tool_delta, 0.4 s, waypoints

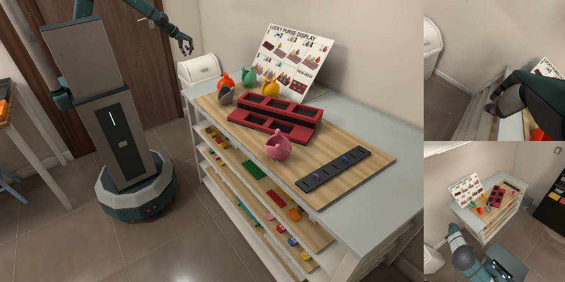R -190 500 1441, 1 100 0, 93 -1 36, 4, tips 15 33 125, 15 61 125, 7 43 74. Base. Camera 1440, -6 63 77, 100 9 0

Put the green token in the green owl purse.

R500500594500500500499t500500499i500500500m500500500 B500500500
